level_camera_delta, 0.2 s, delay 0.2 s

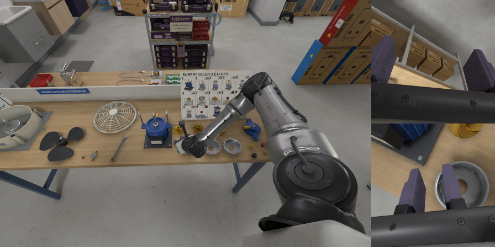R -31 707 429, -42 70 58, 81 0 59, 26. L -462 218 -50, 0 100 3, 88 -1 48, 94. Base. Head -62 52. Camera 807, 0 79 61, 100 0 0

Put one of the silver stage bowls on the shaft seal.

R514523491499498500500 L500500500 B500500500
